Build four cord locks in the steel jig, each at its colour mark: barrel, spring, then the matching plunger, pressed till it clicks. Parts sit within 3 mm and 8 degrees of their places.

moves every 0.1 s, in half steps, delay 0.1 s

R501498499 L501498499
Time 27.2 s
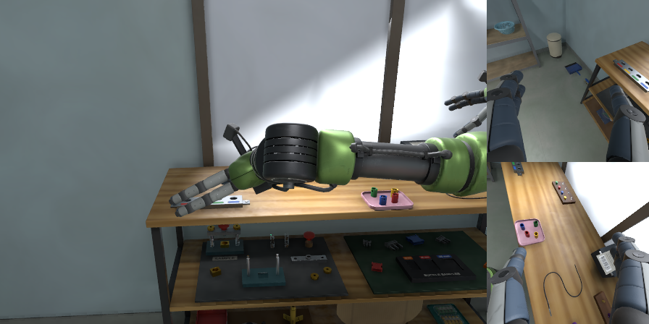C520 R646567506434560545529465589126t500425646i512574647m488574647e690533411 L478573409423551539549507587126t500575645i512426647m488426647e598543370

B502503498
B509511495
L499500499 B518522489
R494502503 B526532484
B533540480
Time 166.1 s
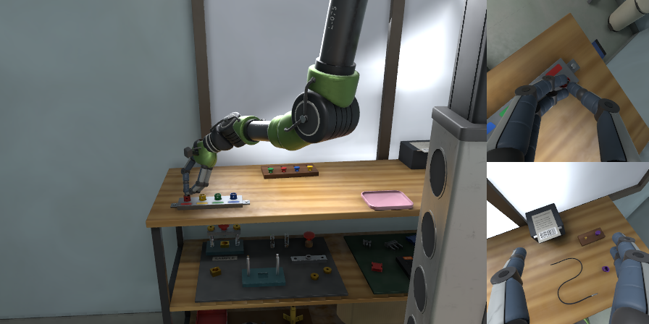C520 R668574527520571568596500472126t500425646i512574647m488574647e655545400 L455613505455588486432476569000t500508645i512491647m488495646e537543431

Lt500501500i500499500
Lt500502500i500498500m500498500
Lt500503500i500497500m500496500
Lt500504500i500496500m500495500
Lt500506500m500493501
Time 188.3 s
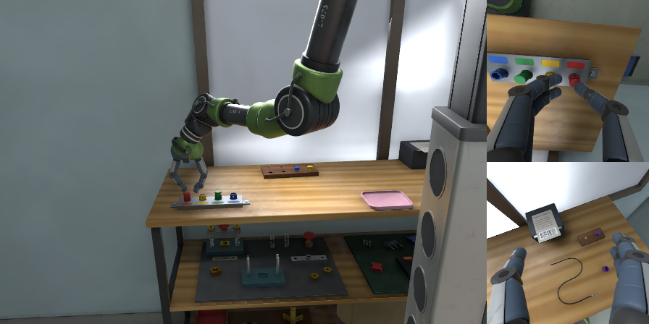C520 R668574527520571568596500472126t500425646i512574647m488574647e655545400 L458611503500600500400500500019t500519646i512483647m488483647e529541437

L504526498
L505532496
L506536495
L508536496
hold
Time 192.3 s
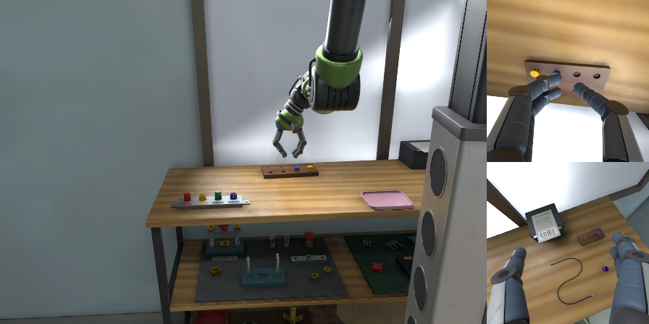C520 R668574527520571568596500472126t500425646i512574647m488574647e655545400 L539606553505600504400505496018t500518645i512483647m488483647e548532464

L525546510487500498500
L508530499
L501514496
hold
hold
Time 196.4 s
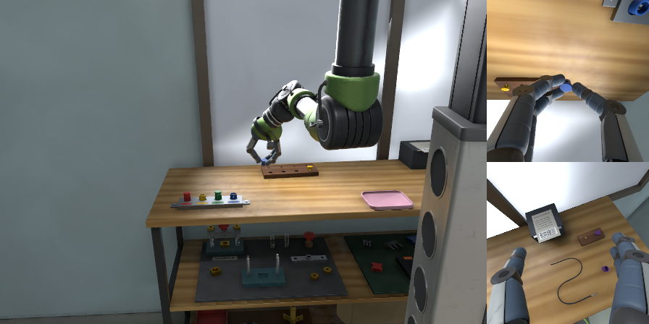C520 R668574527520571568596500472126t500425646i512574647m488574647e655545400 L505599520492594533400492499010t500515645i512487647m488487647e545545418

L408508416462500495500
L415514424458500490500
L426524435459500485500
L438536446464500484500
L458544462477500488500
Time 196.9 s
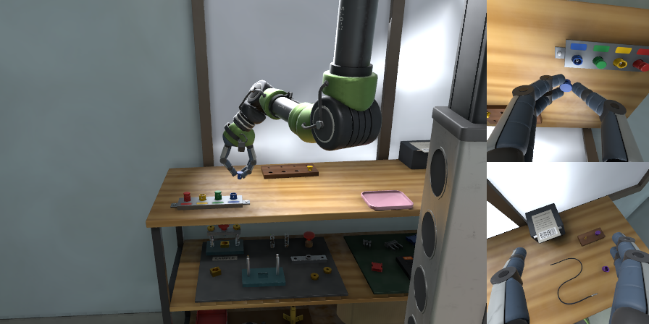C520 R668574527520571568596500472126t500425646i512574647m488574647e655545400 L489605506501600506400501500010t500515645i512487647m488487647e543545423

L476544478487500493500
L493530490
L498514496
hold
hold
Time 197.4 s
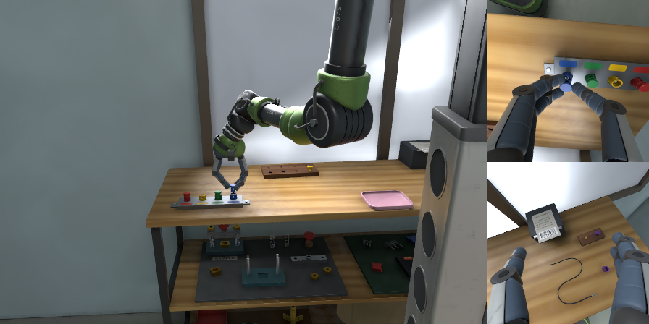C520 R668574527520571568596500472126t500425646i512574647m488574647e655545400 L487610504502600502400502500010t500515645i512487647m488487647e542544425

hold
L501500498
L501506498
L501510498
L501512498
L501512498
L501514498
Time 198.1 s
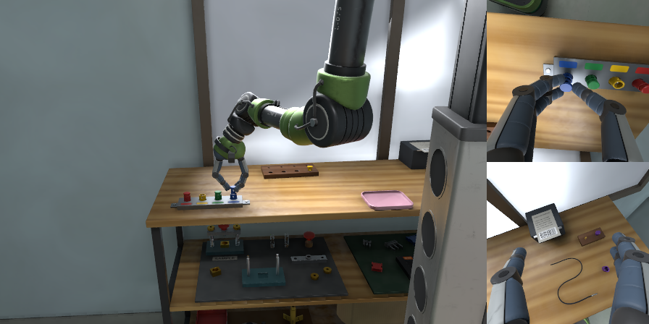C520 R668574527520571568596500472126t500425646i512574647m488574647e655545400 L487612504502600502400502500010t500515645i512487647m488487647e542544425

L501514498
L501512498
hold
hold
hold
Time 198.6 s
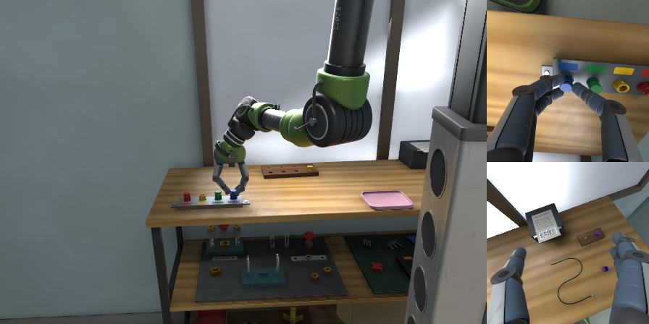C520 R668574527520571568596500472126t500425646i512574647m488574647e655545400 L487614504502600502400502500010t500515645i512487647m488487647e541544426

Lt500499500
Li500501500m500501500
Lt500501500i500499500m500499500
Lt500502500i500498500m500498500
Lt500503500i500497500m500497500
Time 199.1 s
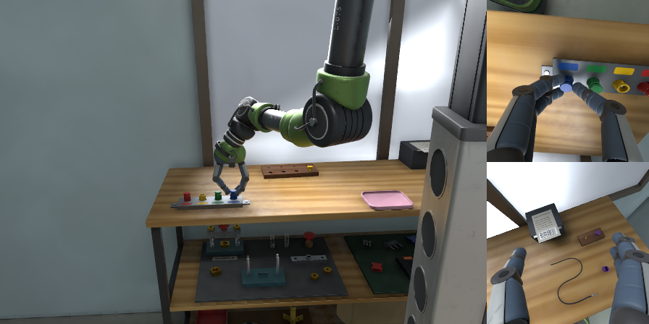C520 R668574527520571568596500472126t500425646i512574647m488574647e655545400 L487614504502600502400502500013t500516645i512486647m488486647e541544426

hold
Lt500501500i500497500m500497500
hold
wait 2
L501484498
L507472497499500502500
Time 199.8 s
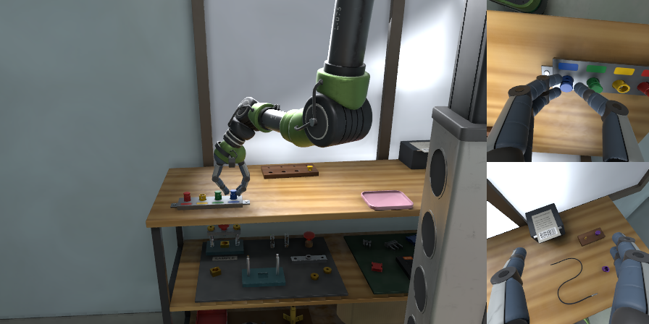C520 R668574527520571568596500472126t500425646i512574647m488574647e655545400 L487614504502600502400502500018t500518645i512483647m488483647e541544426

L521470498496500502500
L536480499495500504500
L533498499
L521514498
L510524497
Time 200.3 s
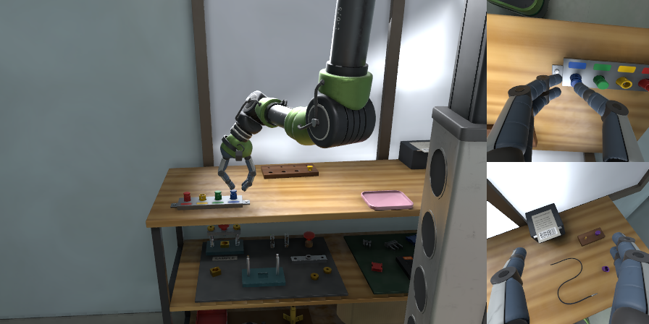C520 R668574527520571568596500472126t500425646i512574647m488574647e655545400 L492611504500600500400500500018t500517645i512483647m488483647e543544424

L502526497
L504530495498500499500t500501501
L504534495
Lt500502502
Lt500503503
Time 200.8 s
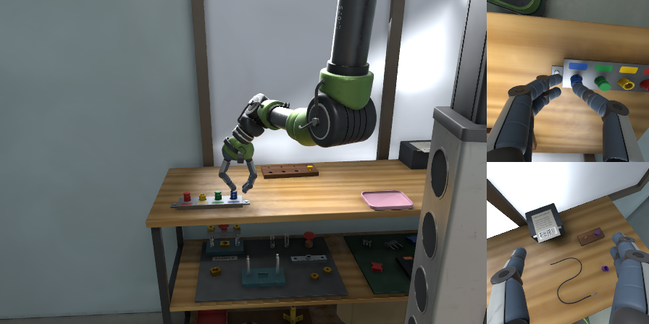C520 R669574526520570568596500472126t500425646i512574647m488574647e655545400 L492612504498600500400498500016t500516643i512483647m488483647e542544425

L505522496t500504504
L505514496
L505504496t500505504
L502496497
L502488497
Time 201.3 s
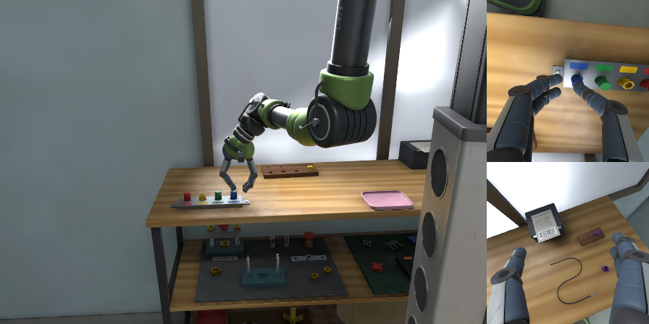C520 R668575527520571568596500472126t500425646i512574647m488574647e655545400 L493611504499600500400499500019t500519647i512483647m488483647e543545425

L500482497
hold
L500488497t500499499
Lt500498498
Lt500498498
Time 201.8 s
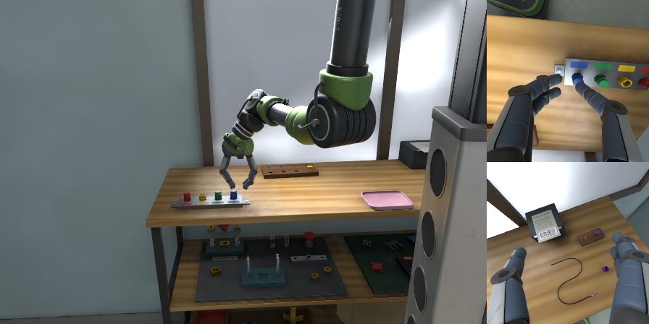C520 R668574527520571568596500472126t500425646i512574647m488574647e655545400 L493609504500600500400500500019t500519646i512483647m488483647e543545424

hold
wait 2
L504482501503500502500
L513464507508500503500
L531454522519500508500
L550456536528500513500
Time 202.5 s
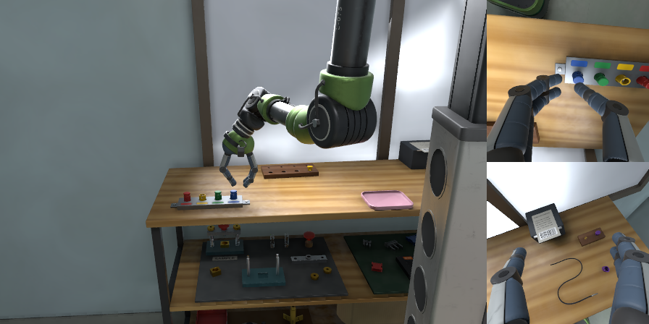C520 R668574527520571568596500472126t500425646i512574647m488574647e655545400 L494606505499600502400499500019t500518645i512483647m488483647e544545422

L568466549537500514500
L578476559541500512500
L588486566544500507500
L595492573543500502500
L600498580534500495500
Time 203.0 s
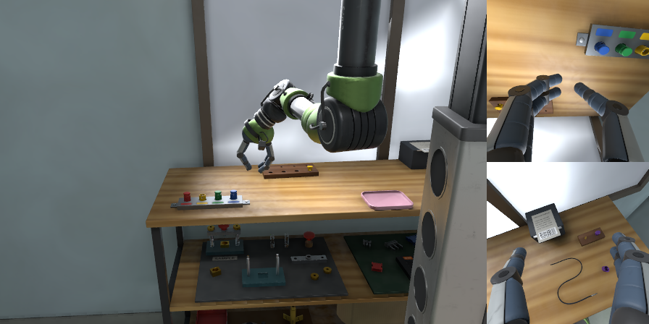C520 R668574527520571568596500472126t500425646i512574647m488574647e655545400 L509600517490595529400491498019t500518645i512483647m488483647e546545416

L602500584523502489500
L603500586508502486500
L603498586494502484500
L600500587479500485500
L597504585466500485500
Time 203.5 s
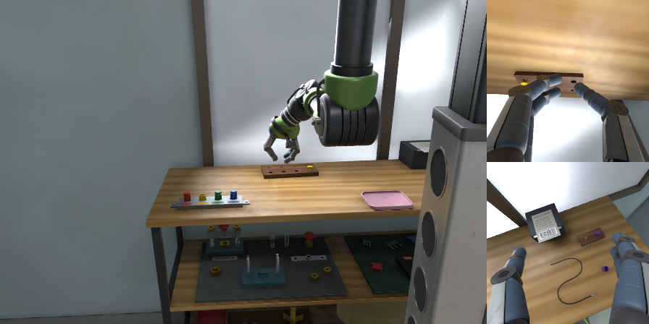C520 R668574527520571568596500472126t500425646i512574647m488574647e655545400 L533600537499593536400499498019t500518645i512483647m488483647e546544431

L590510580458500487500
L582516574455500490500
L572528564457500494500
L560540553464500496500
L541546532474500498500
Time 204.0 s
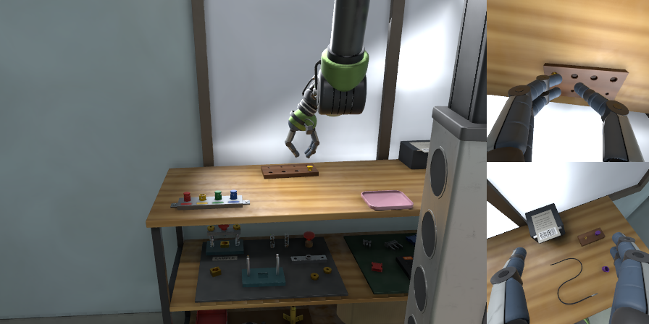C520 R668574527520571568596500472126t500425646i512574647m488574647e655545400 L549604552504599509400505497019t500518645i512483647m488483647e553531465

L522546514486500499500
L507532500
L502516497498500499500
hold
hold
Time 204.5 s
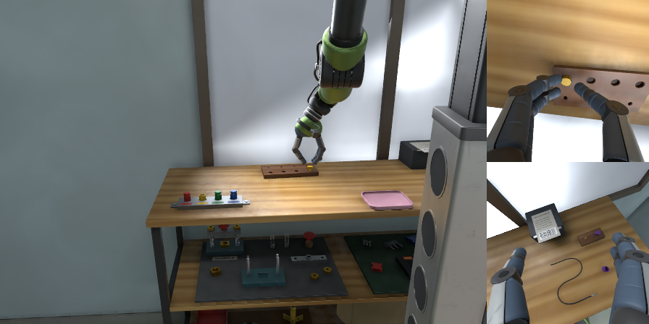C520 R668574527520571568596500472126t500425646i512574647m488574647e655545400 L553612554505600500400505496019t500518645i512483647m488483647e555525475

hold
L498510499t500501500i500499500m500499500
L498518499
L498524499
L498522499
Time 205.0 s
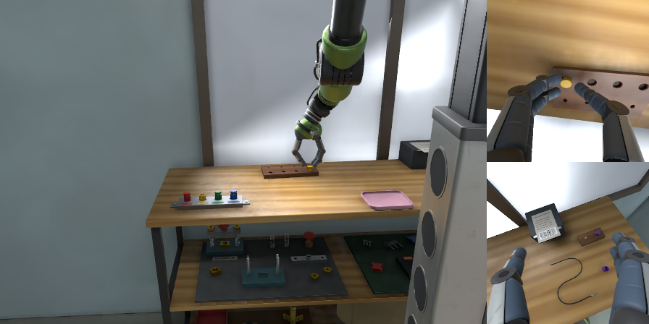C520 R668574527520571568596500472126t500425646i512574647m488574647e655545400 L553615555505600500400505496020t500519645i512482647m488482647e555523477

L500514497
L500508497
hold
hold
hold
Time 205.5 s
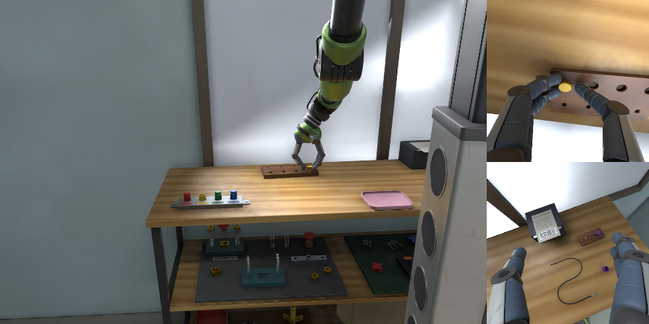C520 R668574527520571568596500472126t500425646i512574647m488574647e655545400 L553617555505600500400505496020t500519645i512482647m488482647e555521479

Lt500496500i500505499m500505499
Lt500495500i500506499m500506499
Lt500495500m500506500
Lt500495500i500505500m500505500
Lt500499500i500500501m500501500
Lt500498499i500501499m500501499
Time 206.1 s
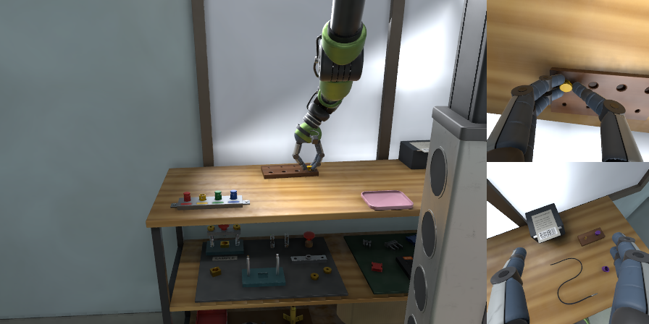C520 R668574527520571568596500472126t500425646i512574647m488574647e655545400 L553617555505600500400505496011t500515646i512487647m488487647e555521479

hold
hold
hold
hold
L500478497
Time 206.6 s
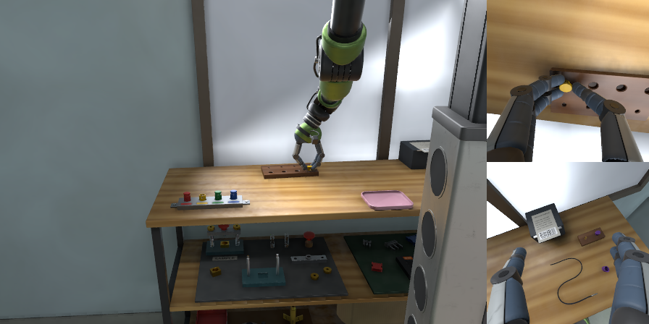C520 R668574527520571568596500472126t500425646i512574647m488574647e655545400 L553617555505600500400505496011t500515645i512486646m488486647e555521479

L498456496
L487434491507500500500
L474422481516500499500
L455428467527500500500
L435442453538500502500
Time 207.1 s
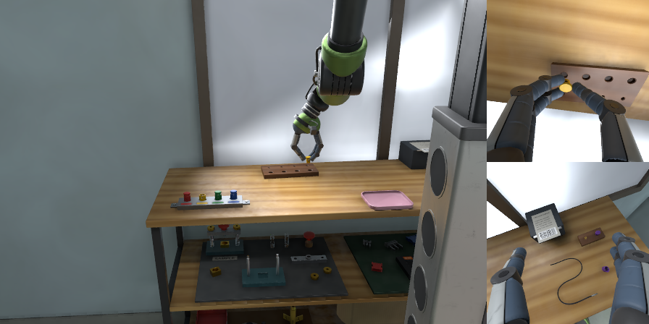C520 R668574527520571568596500472126t500425646i512574647m488574647e655545400 L548603552505599510400506497011t500515645i512486646m488486647e552532465

L419462444543500506500
L413476440546500508500
L405486437545500513500
L400492433544500514500
L393496430539500518500
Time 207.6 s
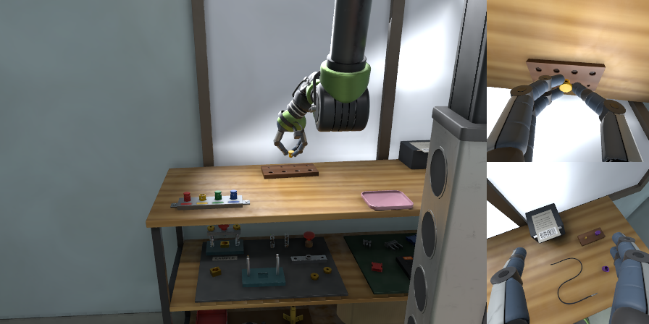C520 R668574527520571568596500472126t500425646i512574647m488574647e655545400 L531599542500592538400500498011t500515645i512486646m488486647e546543434

L388498429532498521500
L387500428521498522500
L387500428509496521500
L385500430496496519500
L384498431487496515500
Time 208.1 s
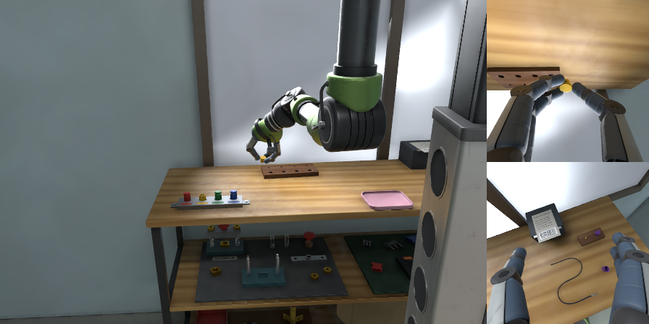C520 R668574527520571568596500472126t500425646i512574647m488574647e655545400 L506599527486585550401487496011t500515645i512486646m488486647e546545415

L385498434474496508500
L385498434466496503500
L390498438459498495500
L394502441458500490500
L403506447457500484500
